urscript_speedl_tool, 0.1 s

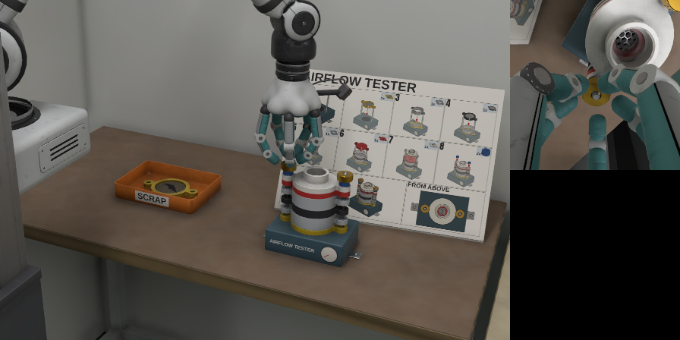R 74 514 1232, 0 100 0, -67 0 -74, 32, tips 0 -23 145, 20 -10 145, 18 15 145, -13 22 147, -18 -16 145. Camera 690, 1 40 91, 100 -2 0

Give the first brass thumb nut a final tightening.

speedl(in_tool([-0.032, 0.064, -0.137, 0.00, 0.00, 0.00]), a=5)
rq_move(180)
set_thumb([0.000, -0.044, 0.005])
set_index([0.040, 0.002, 0.006])
set_middle([0.015, 0.040, 0.005])
set_ring([-0.022, 0.027, -0.001])
set_little([-0.045, 0.007, 0.005])
